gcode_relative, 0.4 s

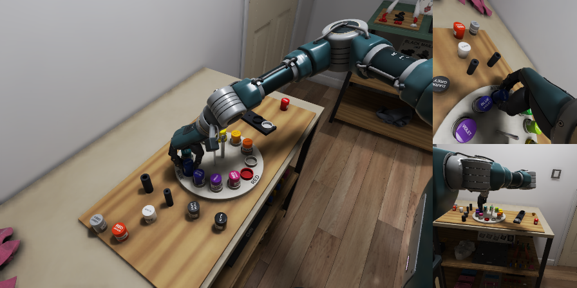R 576 -45 66, 0 0 -100, 89 46 0, 25, tips 15 25 124, 25 64 126, 7 66 125, -10 43 56, -22 42 51. Base. Camera 233 289 609, 42 -57 -71, -82 -58 -1

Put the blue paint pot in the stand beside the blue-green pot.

G91 G1 X1.1 Y0.2 Z10.8 A0.2 B-0.1 C0.0 S34.5
M100 (thumb) -0.1 -6.9 0.2
M100 (index) 0.0 8.2 0.1
M100 (middle) -0.2 7.6 0.1
M100 (ring) 0.0 -0.8 1.3
